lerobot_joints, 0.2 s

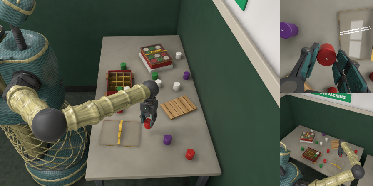R joints 128 46 50 104 -68 -74 -20, 740 -272 106, 1 -1 -100, -91 41 -1, 41. Torso joints 512. Base. Camera 698 -1057 1098, -1 71 -71, 100 2 1
{"j1.pos": 127.8, "j2.pos": 46.0, "j3.pos": 49.6, "j4.pos": 103.7, "j5.pos": -68.2, "j6.pos": -74.2, "j7.pos": -20.3, "grip.pos": 36, "t1.pos": 511.7, "forward.pos": 0.0, "left.pos": 0.0, "turn_left.pos": 0.0}

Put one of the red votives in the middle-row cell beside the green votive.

{"j1.pos": 128.5, "j2.pos": 43.9, "j3.pos": 50.7, "j4.pos": 107.4, "j5.pos": -66.9, "j6.pos": -73.0, "j7.pos": -19.2, "grip.pos": 27, "t1.pos": 510.9, "forward.pos": 0.2, "left.pos": 0.0, "turn_left.pos": 0.0}
